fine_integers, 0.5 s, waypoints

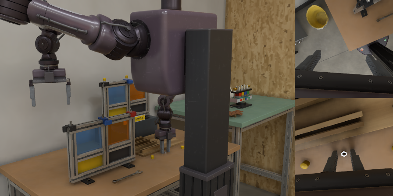R 418 -381 735, -1 0 -100, -18 -98 0, 31. L 363 304 1116, 0 0 -100, -50 -87 0, 110. Base. Camera -686 857 1344, 70 -69 -19, -71 -71 -1
41806,-38120,73491,-31253,2901,120,3062,36262,30437,111580,-30333,8152,70,11000,0,0,0

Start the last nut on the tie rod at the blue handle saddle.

41791,-38147,73479,-31260,2910,110,2,36226,30470,111579,-30346,8152,118,11000,4,6,-2
